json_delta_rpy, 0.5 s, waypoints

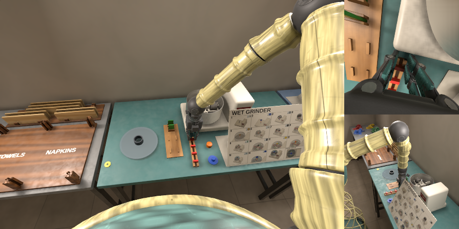R 641 -183 887, 0 1 -100, -6 -100 -1, 25. Base. Camera 130 -10 1614, 69 -8 -72, -12 -99 0

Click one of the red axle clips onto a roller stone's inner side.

{"arm": {"position": {"x": 4.6, "y": -9.0, "z": 121.4}, "rotation": {"roll": 0.0, "pitch": -0.5, "yaw": 30.4}, "grip": 0.00}, "base": {"forward": -0.1, "left": 0.0, "turn_left": 0.0}}
